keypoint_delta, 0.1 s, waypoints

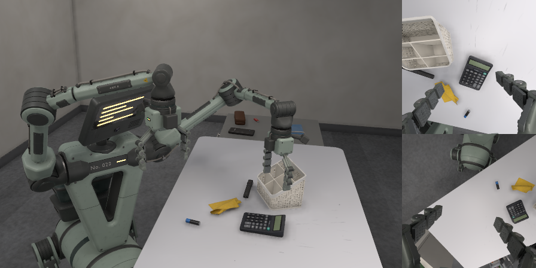R -90 495 1043, 0 100 0, 82 0 57, 116. L 257 636 1229, 0 100 0, 34 0 -94, 116. Camera 789, 1 36 93, 100 -2 0

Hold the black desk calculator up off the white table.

R500500500500500500500500500 L504527483464500492536500507
